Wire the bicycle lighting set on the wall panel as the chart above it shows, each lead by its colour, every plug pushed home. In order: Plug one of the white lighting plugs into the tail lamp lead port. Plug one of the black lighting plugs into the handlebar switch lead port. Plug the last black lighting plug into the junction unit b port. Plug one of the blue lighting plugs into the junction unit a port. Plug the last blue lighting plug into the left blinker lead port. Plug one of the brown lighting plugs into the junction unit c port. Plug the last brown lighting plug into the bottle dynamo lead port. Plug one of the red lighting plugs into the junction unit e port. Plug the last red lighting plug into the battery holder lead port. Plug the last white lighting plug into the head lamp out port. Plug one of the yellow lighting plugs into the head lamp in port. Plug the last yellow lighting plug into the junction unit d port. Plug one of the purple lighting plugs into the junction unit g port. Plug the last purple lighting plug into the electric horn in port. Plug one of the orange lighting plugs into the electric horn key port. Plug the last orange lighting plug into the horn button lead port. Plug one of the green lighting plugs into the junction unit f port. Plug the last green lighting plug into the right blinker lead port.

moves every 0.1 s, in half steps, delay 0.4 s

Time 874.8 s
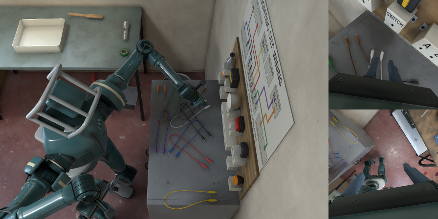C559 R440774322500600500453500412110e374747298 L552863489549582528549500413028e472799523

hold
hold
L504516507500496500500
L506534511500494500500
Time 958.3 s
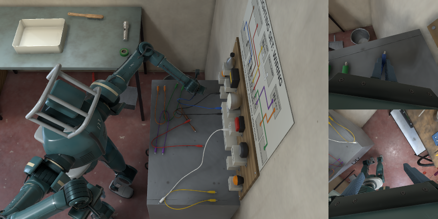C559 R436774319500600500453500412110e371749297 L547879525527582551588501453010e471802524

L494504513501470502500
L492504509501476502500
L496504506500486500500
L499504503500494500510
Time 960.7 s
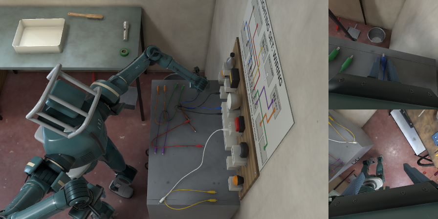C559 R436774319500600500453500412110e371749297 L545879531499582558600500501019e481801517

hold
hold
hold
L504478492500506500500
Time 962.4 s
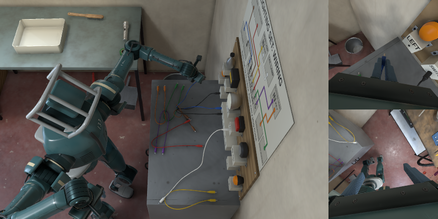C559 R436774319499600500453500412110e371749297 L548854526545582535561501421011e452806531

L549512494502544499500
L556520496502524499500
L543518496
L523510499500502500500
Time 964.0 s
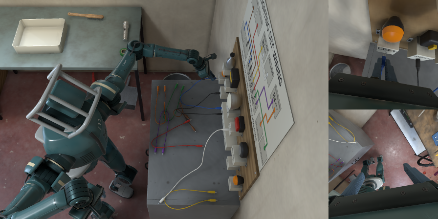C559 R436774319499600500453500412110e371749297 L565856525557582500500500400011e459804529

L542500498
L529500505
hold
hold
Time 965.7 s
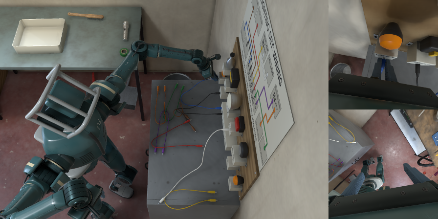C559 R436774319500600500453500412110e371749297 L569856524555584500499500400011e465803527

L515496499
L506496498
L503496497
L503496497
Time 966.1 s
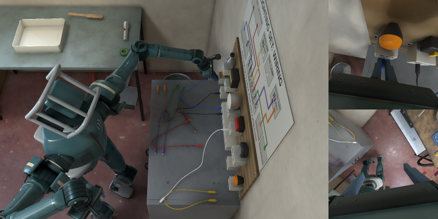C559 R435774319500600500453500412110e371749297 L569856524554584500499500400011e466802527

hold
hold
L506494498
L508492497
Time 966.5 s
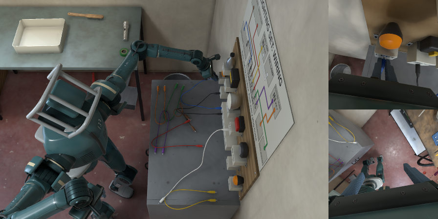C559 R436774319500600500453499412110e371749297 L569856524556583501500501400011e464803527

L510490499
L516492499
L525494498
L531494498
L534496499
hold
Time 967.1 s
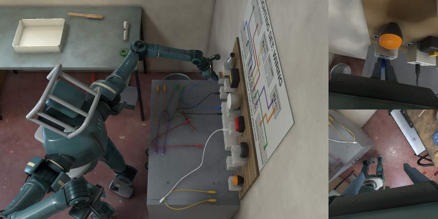C559 R436774319500600500453500412110e371749297 L569856524555583500500500400011e465803527

hold
hold
L515498499
L504498499499502492510
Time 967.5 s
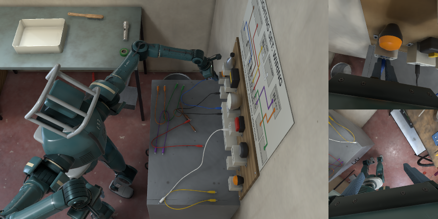C559 R435774319500600500453500412110e371749297 L570856524554584500500500400011e467802526

L502498499500502494508
L503498501501500496500
hold
L503498503
L497500503
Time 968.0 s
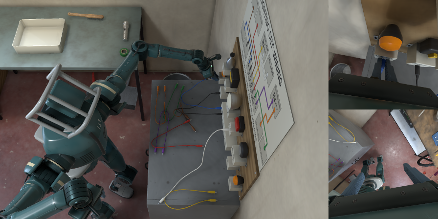C559 R436774319500600500453500412110e371749297 L570856524556583499500500400017e465802527

L491500503
L490500501
hold
hold
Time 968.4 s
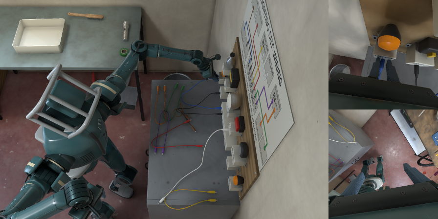C559 R436774319500600500453500412110e371749297 L570856524556583500500500400018e465803527

L500502500500500500481
hold
hold
hold
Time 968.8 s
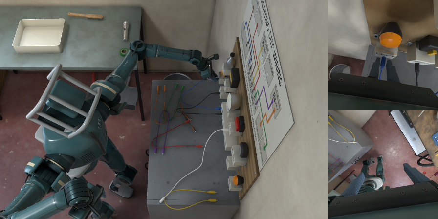C559 R436774319500600500453500412110e371749297 L568856524557582500500500400019e463803528

hold
L504498499
L508498499
L519498500
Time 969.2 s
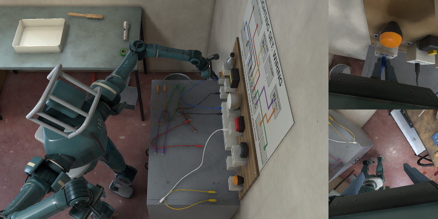C559 R436774319500600500453500412110e371749297 L568856524557582500500500400011e463803528

L529498499
L527498499
hold
hold
L513498502
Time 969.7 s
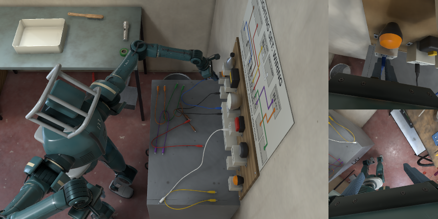C559 R436774319500600500453500412110e371749297 L569856524555583500500500400011e464803527

L503498501501500491511
L503498501
hold
hold
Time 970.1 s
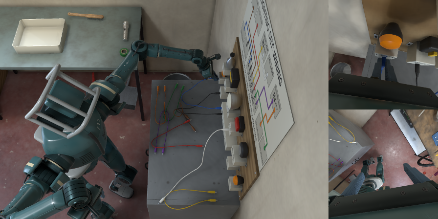C559 R436774319500600500453500412110e371749297 L569856524555584500500500400011e465802527

L496496499
L481484500e477514508
L463466496500504500500
L440452480500512500500
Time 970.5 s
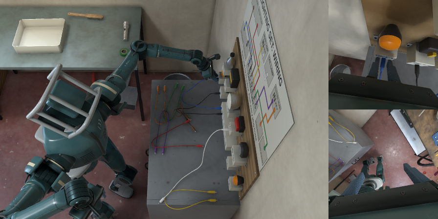C559 R436774319500600500453500412110e371749297 L569855525557582500500500400022e464803528

L423450461500522500500
L424464431500536500500
L434484404500552500503
L443504388501560502500e478514503
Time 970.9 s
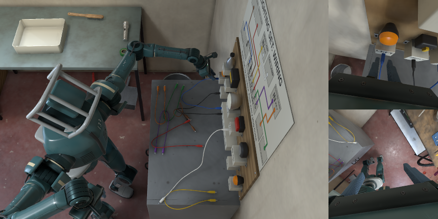C559 R436774319499600500453500412110e371749297 L562849523557582498496500400022e456806530

L446518385499562503500e492512501
L446532385498560501500e496510499
L445544390498560501500
L451552394500558500500
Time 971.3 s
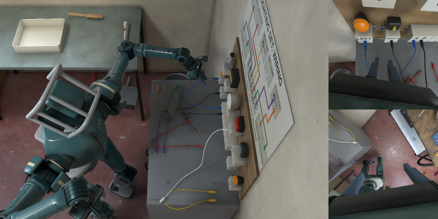C559 R436774319499600500453500412110e371749297 L548845505554582480464501407025e447809532

L456560401500552500500
L466566408499544503500e541494490
L479566414499534503503
L495556430500522500500
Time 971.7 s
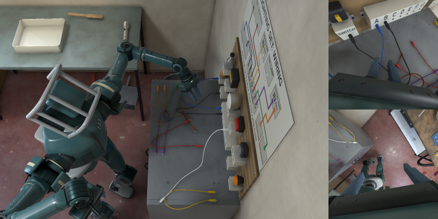C559 R436774319500600500453500412110e371749297 L539853481540582459428500430025e448809532

L503546448500512500500
L507528470
L505514484
hold
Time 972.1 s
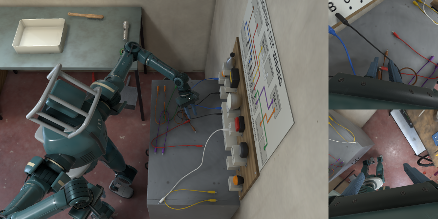C559 R436774319500600500453500412110e371749297 L535865465528582451414500450028e455808530

hold
L500500500
hold
hold
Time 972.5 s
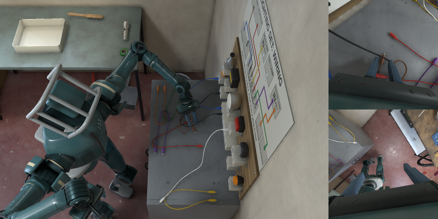C559 R436774319500600500453500412110e371749297 L536871459527582450412500452028e463805528

hold
hold
hold
hold
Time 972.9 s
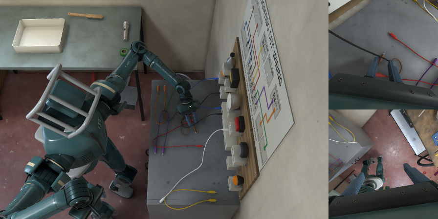C559 R436774319500600500453500412110e371749297 L536871459527582450412500452028e463805528

hold
hold
hold
hold
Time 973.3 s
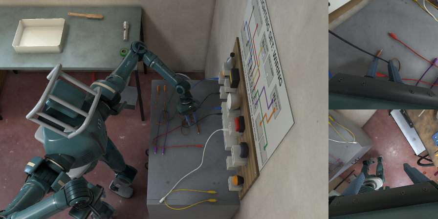C559 R436774319500600500453500412110e371749297 L536871459527582450412500452028e463805528

hold
hold
hold
hold
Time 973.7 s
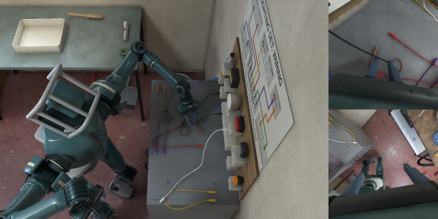C559 R436774319500600500453500412110e371749297 L536871459527582450412500452028e463805528

hold
hold
hold
hold
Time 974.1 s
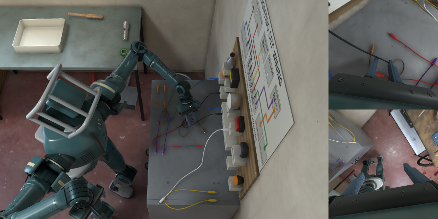C559 R436774319500600500453500412110e371749297 L536871459527582450412500452028e463805528

hold
hold
hold
hold
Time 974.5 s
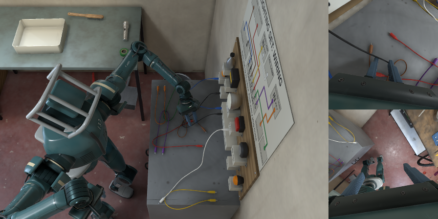C559 R436774319500600500453500412110e371749297 L536871459527582450412500452028e463805528

hold
hold
hold
hold
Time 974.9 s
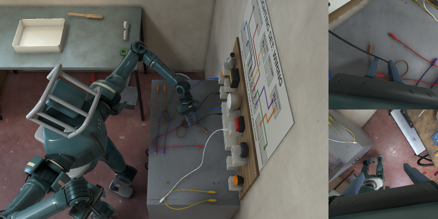C559 R436774319500600500453500412110e371749297 L536871459527582450412500452028e463805528

hold
hold
hold
hold
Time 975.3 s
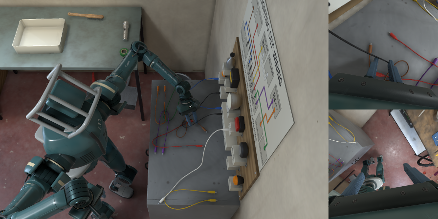C559 R436774319500600500453500412110e371749297 L536871459527582450412500452028e463805528

hold
hold
hold
hold
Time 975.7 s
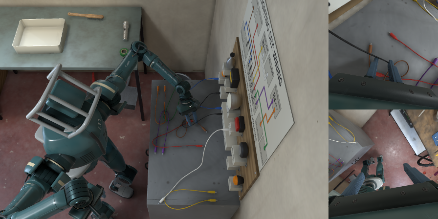C559 R436774319500600500453500412110e371749297 L536871459527582450412500452028e463805528

hold
hold
hold
L499478503
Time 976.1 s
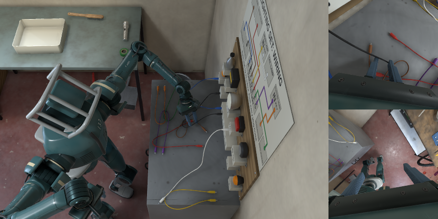C559 R436774319500600500453500412110e371749297 L536871459527582450412500452028e463805528

L499454504500498500500
L503436503500490500497
L510434499500480500500
L518452492500470500500
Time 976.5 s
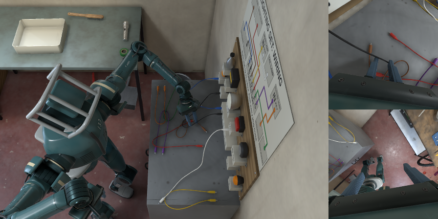C559 R436774319499600500453500412110e371749297 L536869459527582450412500452028e462805528

L523478488500464500500
L524494483498462501500
L526504483498464501500
L531532485498470501500
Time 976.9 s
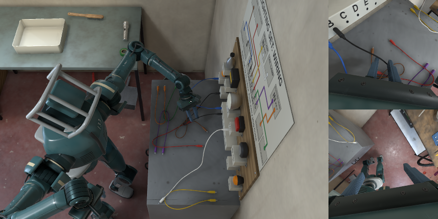C559 R436774319500600500453500412110e371749297 L538857459534582454419500441025e460805529

L535560490498478501503
L532566502500488500500
L525554512
L515534514500498500500
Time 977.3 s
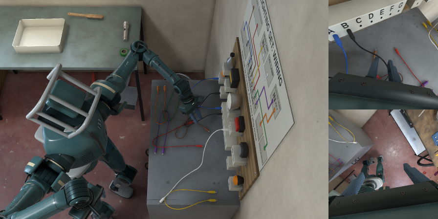C559 R436774319500600500453500412110e371749297 L544858456544582464437500422025e466803527

L507518508500500500497
L505506502500500500500
hold
hold
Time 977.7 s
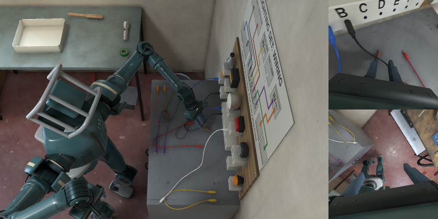C559 R436774319500600500453500412110e371749297 L549869457546582467441500419028e471801524

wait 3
L498478501500500500503
L496452501
L489424498500498500500
L475410496500496500497
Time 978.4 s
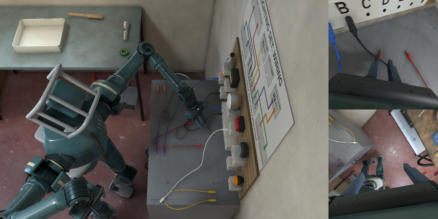C559 R436774319500600500453500412110e371749297 L550870458546582467442500419025e472801523

L453412493500492500500e463514517
L432424492500488500500e460520518
L423432486500480500500e468516513
L429438484501474502500
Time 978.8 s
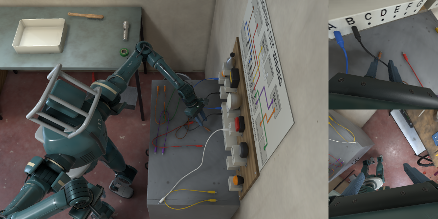C559 R436774319499600500453500412110e371749297 L549862458546582467442500418028e469802525

L452456476501468502500
L475480470501464502500
L485514463501464502503
L482544460501464502500
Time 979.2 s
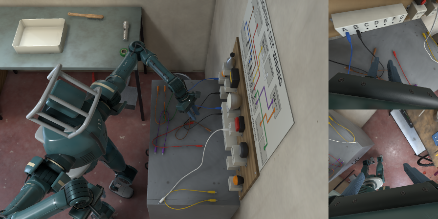C559 R436774319499600500453500412110e371749297 L534843455550582472452500412025e461805529

L472574461499466503500
L465590465498470501500
L458594476498478501500
L456588490499482503500
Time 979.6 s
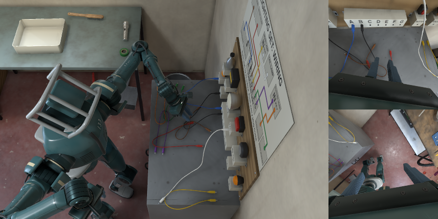C559 R436774319499600500453499412110e371749297 L529841448555582487476500403025e472800523

L468574500499488503500
L485558505
L496538508e507502496
L499522504
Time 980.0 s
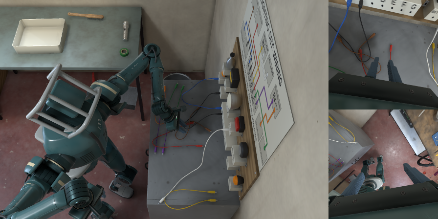C559 R436774319499600500453499412110e371749297 L522859442557582498496500400028e484799515

hold
hold
L501500502
hold
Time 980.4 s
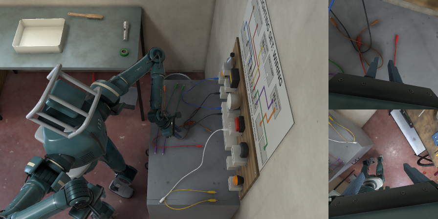C559 R436774319500600500453500412110e371749297 L519870443557582500500500400028e486800513

L500502500500500500492
L501508496500508500500
L502518493500516500500
L502522493500520500500
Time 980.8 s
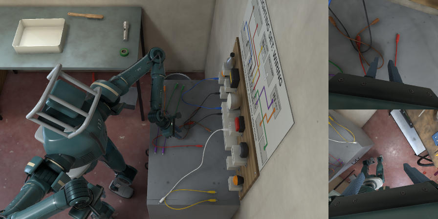C559 R436774319500600500453500412110e371749297 L519870443557582500500500400028e485800514

L500524494498520501500
L499526496498514501500
L499530498
L499526498
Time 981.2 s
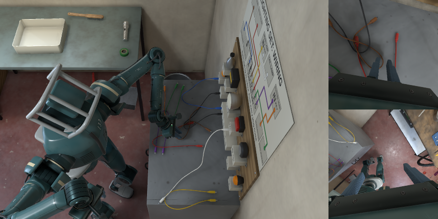C559 R436774319500600500453500412110e371749297 L520872442557582497494500400020e485801514

L500518500
hold
hold
L500504500
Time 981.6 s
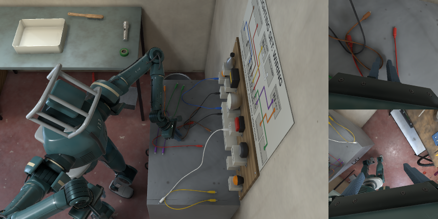C559 R436774319500600500453500412110e371749297 L520879442556582491484500401020e485802514

L500504500501500502480
hold
hold
hold
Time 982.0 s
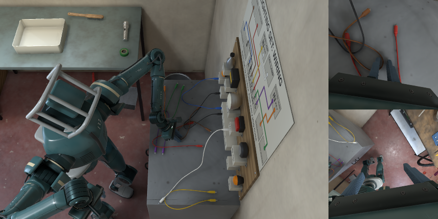C559 R436774319500600500453500412110e371749297 L520880441557582491484500401020e485802514

hold
hold
hold
hold
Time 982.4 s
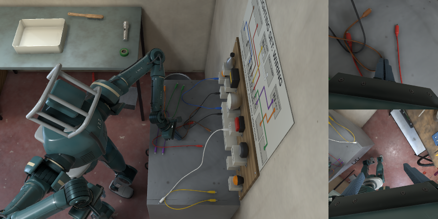C559 R436774319500600500453500412110e371749297 L520880442556582492485501401002e485802514

L497496484
L493488467
L491478448
L486476433
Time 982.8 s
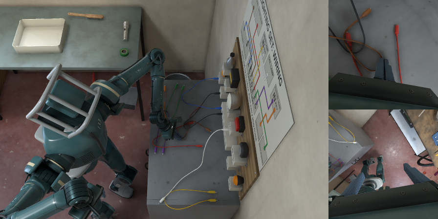C559 R436774319500600500453500412110e371749297 L520880442556582492484501401002e485802514

L481482420
L479490412502500499500
L477496408
L475500407
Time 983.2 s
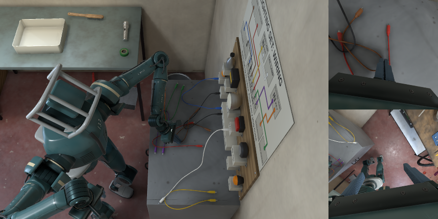C559 R436774319500600500453500412110e371749297 L519877434556582491484500401002e490802509

L471500408
L468502412e526514392
L466506412e518514390
L466508412e508518394
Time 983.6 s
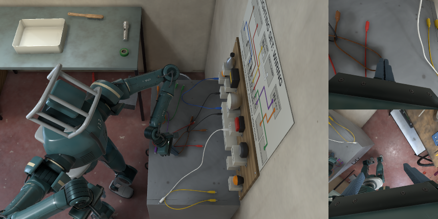C559 R436774319499600500453499412110e371749297 L514875412557582491484500401002e506804483

L469514422e501522409
L474516435e496520425
L481518456
L488512470
